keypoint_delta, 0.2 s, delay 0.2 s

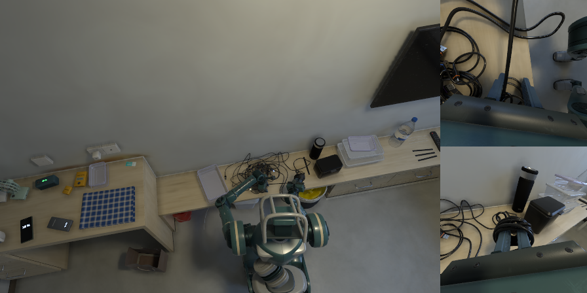R 417 1862 820, 44 30 84, 86 -43 -29, 14. L 199 1973 791, 33 94 -6, -20 1 -98, 36. Base. Camera 1998, -6 86 50, 100 7 0

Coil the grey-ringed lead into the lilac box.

R511500502512502491489515500 L498501500502499505500500496 B500500500
